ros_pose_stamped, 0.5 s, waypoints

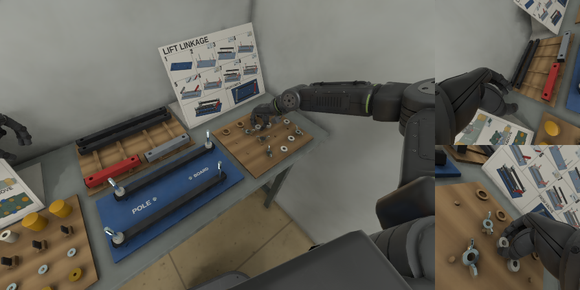R 573 -360 22, 0 0 -100, 91 42 0, 18, tips 12 22 105, 20 53 106, 6 52 106, -8 34 55, -18 33 50. L 516 289 223, 0 0 -100, -95 32 0, 27, tips 12 -19 105, 20 -59 105, 6 -59 106, -8 -34 55, -17 -32 50. Base. Head -20 50. Camera 125 -26 541, 60 -22 -77, -34 -94 0
right_pose: {position: {x: 0.5728, y: -0.3597, z: 0.0218}, orientation: {x: 0.539, y: 0.842, z: 0.002, w: 0.001}}
right_gripper: {position: 0.0177}
right_thumb: {thumb_x: 0.0123, thumb_y: 0.0219, thumb_z: 0.1050}
right_index: {index_x: 0.0199, index_y: 0.0527, index_z: 0.1059}
right_middle: {middle_x: 0.0055, middle_y: 0.0517, middle_z: 0.1056}
right_ring: {ring_x: -0.0085, ring_y: 0.0337, ring_z: 0.0552}
right_little: {little_x: -0.0182, little_y: 0.0330, little_z: 0.0499}
left_pose: {position: {x: 0.5157, y: 0.2890, z: 0.2235}, orientation: {x: 0.582, y: -0.813, z: 0.002, w: 0.000}}
left_gripper: {position: 0.0270}
left_thumb: {thumb_x: 0.0123, thumb_y: -0.0194, thumb_z: 0.1046}
left_index: {index_x: 0.0200, index_y: -0.0591, index_z: 0.1054}
left_middle: {middle_x: 0.0057, middle_y: -0.0588, middle_z: 0.1055}
left_ring: {ring_x: -0.0079, ring_y: -0.0341, ring_z: 0.0552}
left_little: {little_x: -0.0175, little_y: -0.0324, little_z: 0.0500}
base: {forward: 0.0000, left: 0.0000, turn_left: 0.000}
head: {pan: -0.352, tilt: 0.869}

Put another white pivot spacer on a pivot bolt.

right_pose: {position: {x: 0.5687, y: -0.3540, z: 0.0493}, orientation: {x: 0.528, y: 0.849, z: 0.002, w: 0.000}}
right_gripper: {position: 0.0011}
right_thumb: {thumb_x: 0.0133, thumb_y: 0.0352, thumb_z: 0.1012}
right_index: {index_x: 0.0189, index_y: 0.0471, index_z: 0.1037}
right_middle: {middle_x: 0.0046, middle_y: 0.0459, middle_z: 0.1033}
right_ring: {ring_x: -0.0084, ring_y: 0.0336, ring_z: 0.0508}
right_little: {little_x: -0.0166, little_y: 0.0329, little_z: 0.0465}
left_pose: {position: {x: 0.5158, y: 0.2888, z: 0.2235}, orientation: {x: 0.582, y: -0.813, z: 0.002, w: 0.000}}
left_gripper: {position: 0.0268}
left_thumb: {thumb_x: 0.0125, thumb_y: -0.0192, thumb_z: 0.1046}
left_middle: {middle_x: 0.0057, middle_y: -0.0581, middle_z: 0.1055}
left_ring: {ring_x: -0.0079, ring_y: -0.0343, ring_z: 0.0547}
left_little: {little_x: -0.0173, little_y: -0.0323, little_z: 0.0500}
base: {forward: 0.0000, left: -0.0001, turn_left: 0.000}
